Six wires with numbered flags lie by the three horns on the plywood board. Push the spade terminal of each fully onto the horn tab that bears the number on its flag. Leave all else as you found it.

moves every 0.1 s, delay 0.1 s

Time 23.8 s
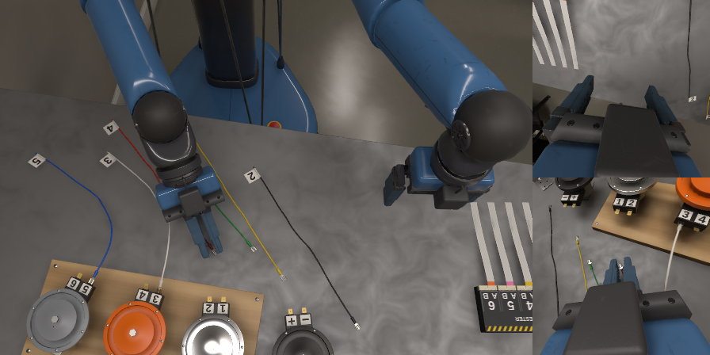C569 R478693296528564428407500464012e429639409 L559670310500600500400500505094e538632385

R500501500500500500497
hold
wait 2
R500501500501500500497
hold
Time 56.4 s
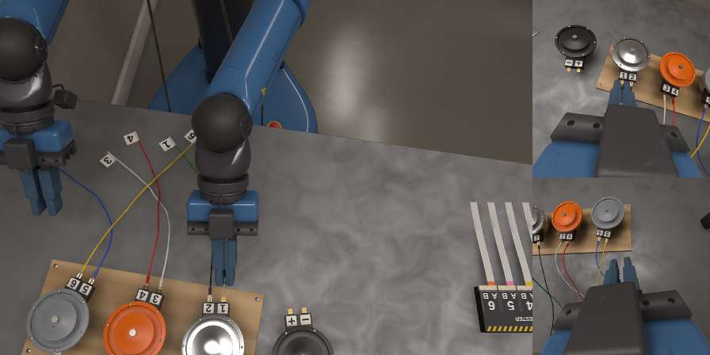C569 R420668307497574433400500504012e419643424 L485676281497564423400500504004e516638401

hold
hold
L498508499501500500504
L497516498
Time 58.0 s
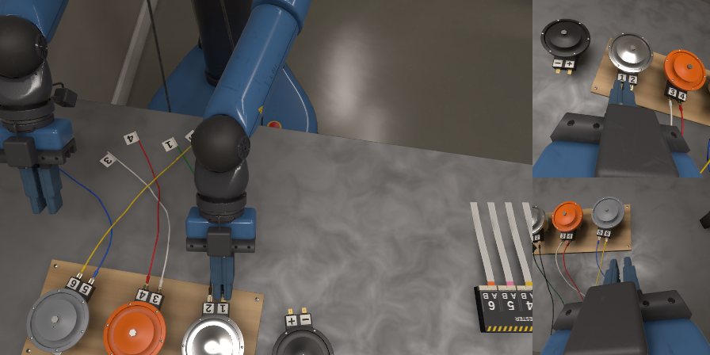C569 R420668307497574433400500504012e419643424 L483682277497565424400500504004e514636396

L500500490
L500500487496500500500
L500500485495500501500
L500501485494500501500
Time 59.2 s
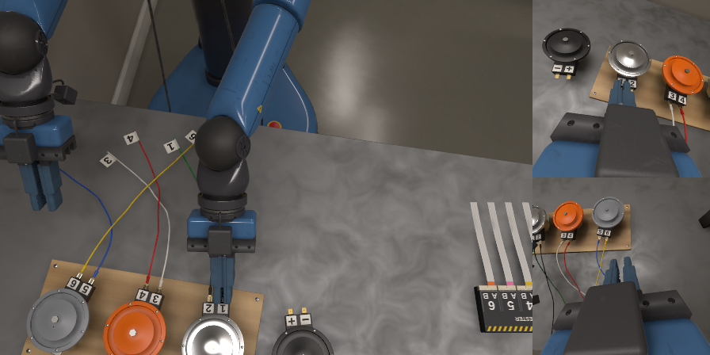C569 R420667308497574433400500504012e419643424 L483682276497556417400500504004e514637396

L500501502
L500501503
L500501503
hold
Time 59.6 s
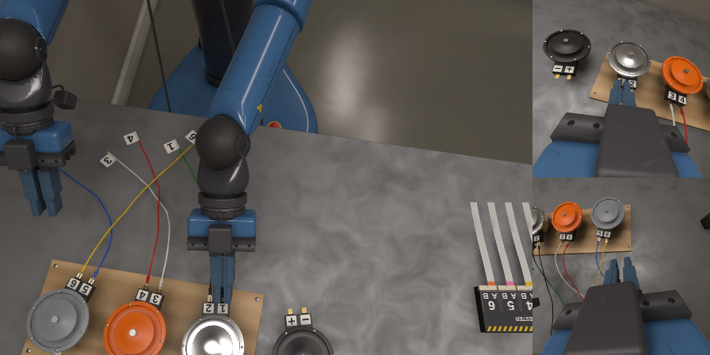C569 R420668307497574433400500504012e419643424 L483682276497554416400500504004e515638398

hold
L500501498
L500502493
L500503489
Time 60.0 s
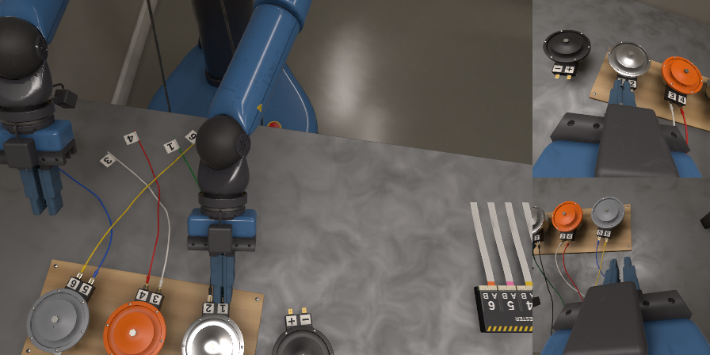C569 R420668307497574433400500504012e419643424 L483682276497554416400500504004e515637398

L500504486
L500505484
L500505482
L500505481
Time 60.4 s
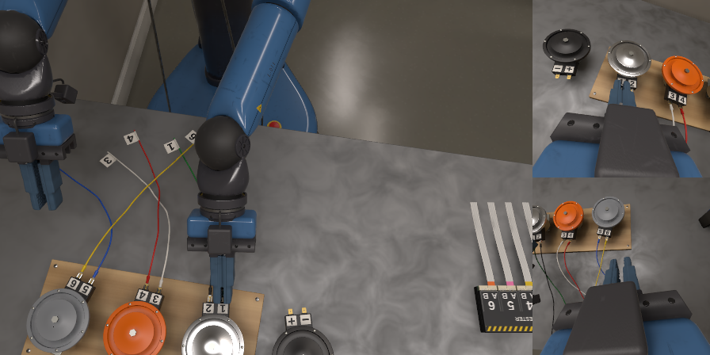C569 R420667308497574433400500504012e419643424 L483682276497556417400500504004e514636396

L500505482
L500504487
L500502493
L500501498
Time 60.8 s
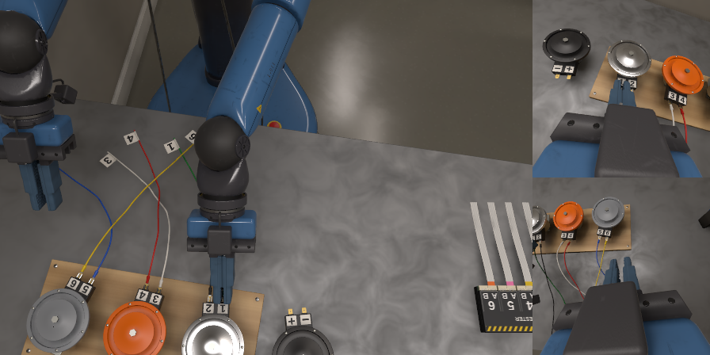C569 R420667308497574433400500504012e419643424 L483682276497556417400500504004e514637396

L500501502
L500501503
L500501503
hold
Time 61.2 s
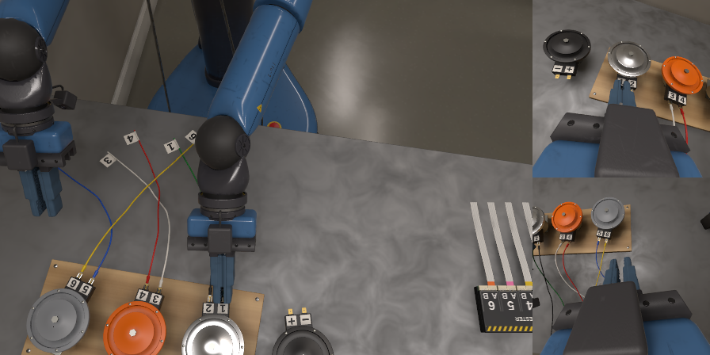C569 R420668307497574433400500504012e419643424 L483682276497554416400500504004e515638398

hold
L500501504501500500510
L500501504501500500508
hold
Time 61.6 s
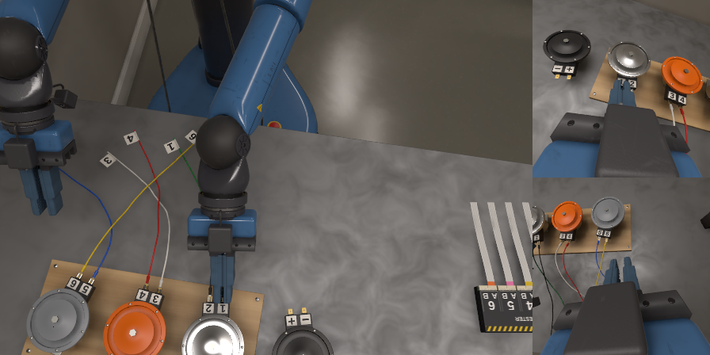C569 R420668307497574433400500504012e419643424 L483682276497554416400500504004e515638399

L500501503
L500497500
L500490503501500500500
L500482508503500500500
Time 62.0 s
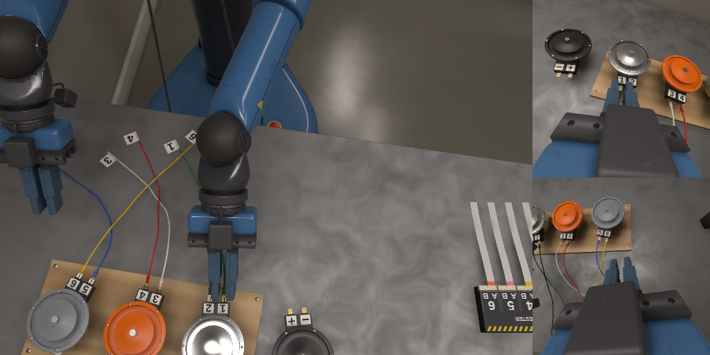C569 R420668307497574433400500504012e419643424 L484681277497555416400500504012e515638399

L500477518506500500500
L500475528508500500528
L501478535510500500500
L501485537510500500500
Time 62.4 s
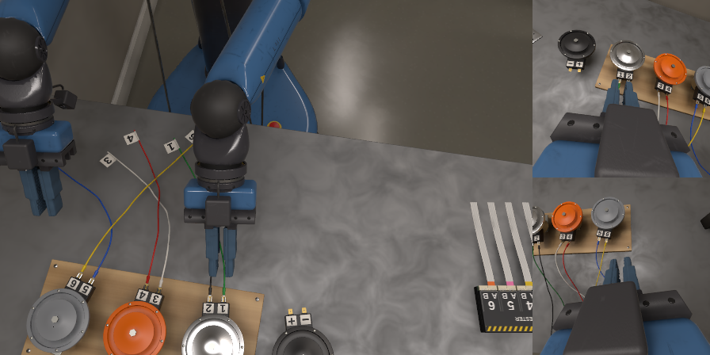C569 R420668307497574433400500504012e419643424 L484671286497563422400500504012e517640404

L501492532508500499500
L501497523506500499500
L501500512
hold
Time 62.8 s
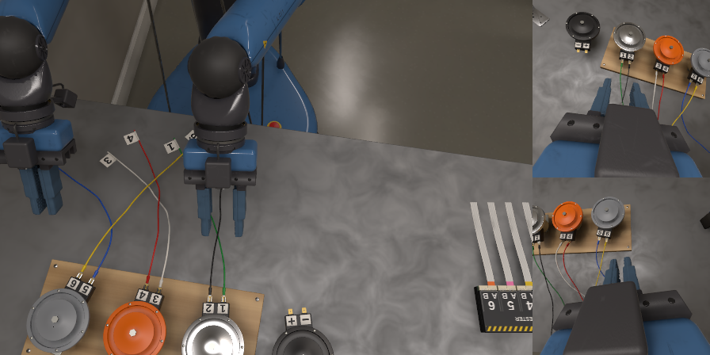C569 R420668307497574433400500504012e419643424 L484668298497570429400500504040e519641411

hold
hold
hold
hold
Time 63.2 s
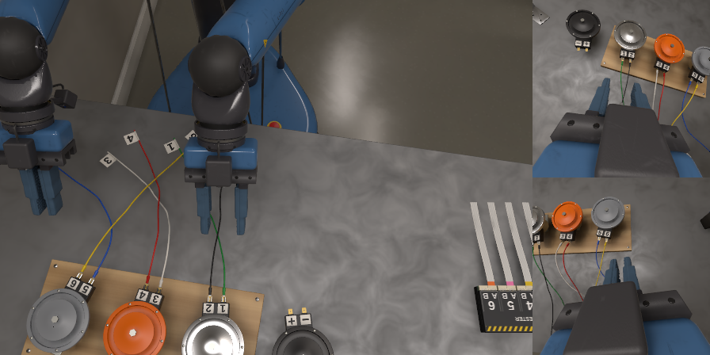C569 R420668307497574433400500504012e419643424 L484668299497571429400500504040e519641412

hold
hold
hold
hold
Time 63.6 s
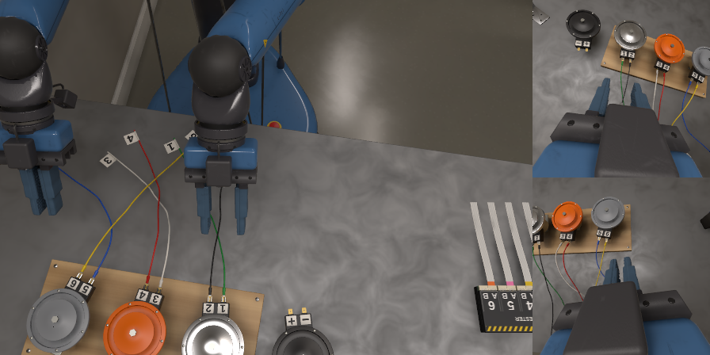C569 R420668307497574433400500504012e419643424 L485668299497571429400500504040e519641412

done
